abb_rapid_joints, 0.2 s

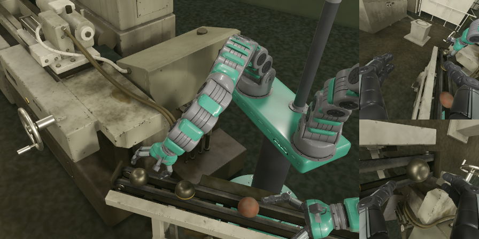R joints -15 20 -16 7 -16 29 87, 740 116 107, 39 -36 -85, 62 -58 53, 92, tips 0 -55 145, 12 54 146, -12 54 147. L joints 49 9 13 22 48 25 -11, 574 544 278, 79 -50 -37, -46 -87 18, 99, tips 0 59 146, 12 -58 147, -12 -58 147. Camera 991 865 1066, -32 -66 -68, -90 43 1
T_ROB_R: MoveAbsJ [-15.4,19.6,-15.7,6.8,-16.1,29.4,86.8], vmax, fine, tool0;
T_ROB_R: g_MoveTo 91.8;
T_ROB_R: Set_thumb [0.0,-55.0,145.2];
T_ROB_R: Set_index [11.5,53.9,146.5];
T_ROB_R: Set_middle [-11.5,53.8,146.5];
T_ROB_L: MoveAbsJ [49.5,9.2,12.8,21.8,47.9,25.0,-10.5], vmax, fine, tool0;
T_ROB_L: g_MoveTo 99.5;
T_ROB_L: Set_thumb [0.0,58.8,145.7];
T_ROB_L: Set_index [11.5,-57.6,147.0];
T_ROB_L: Set_middle [-11.5,-57.9,146.5];

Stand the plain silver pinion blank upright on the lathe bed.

T_ROB_R: MoveAbsJ [-14.5,20.1,-15.7,7.5,-16.9,27.9,87.5], vmax, fine, tool0;
T_ROB_R: g_MoveTo 92.1;
T_ROB_R: Set_thumb [0.0,-55.3,145.2];
T_ROB_R: Set_index [11.5,54.3,146.4];
T_ROB_R: Set_middle [-11.5,54.1,146.5];
T_ROB_L: g_MoveTo 100.0;
T_ROB_L: Set_thumb [0.0,59.5,145.6];
T_ROB_L: Set_index [11.5,-58.0,146.9];
T_ROB_L: Set_middle [-11.5,-58.1,147.2];
